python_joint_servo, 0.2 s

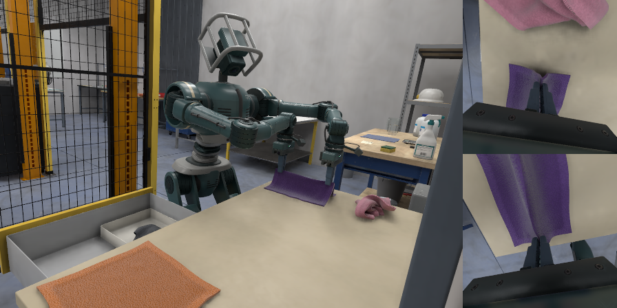R joints 79 -10 -86 96 -101 96 -87, 291 137 232, 0 0 -100, 21 -98 0, 4. L joints 92 40 -98 95 -89 84 -113, 488 184 232, 0 1 -100, 21 -98 -1, 4. Torso joints 377. Base. Camera 1024 -820 568, -72 65 -24, 66 75 8
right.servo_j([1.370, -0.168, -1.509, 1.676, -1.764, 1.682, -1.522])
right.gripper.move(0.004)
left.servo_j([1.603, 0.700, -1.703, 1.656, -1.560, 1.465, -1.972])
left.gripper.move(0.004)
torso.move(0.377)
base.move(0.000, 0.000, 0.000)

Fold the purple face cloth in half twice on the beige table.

right.servo_j([1.396, -0.140, -1.477, 1.708, -1.731, 1.709, -1.519])
right.gripper.move(0.000)
left.servo_j([1.626, 0.669, -1.686, 1.634, -1.536, 1.495, -1.965])
left.gripper.move(0.000)
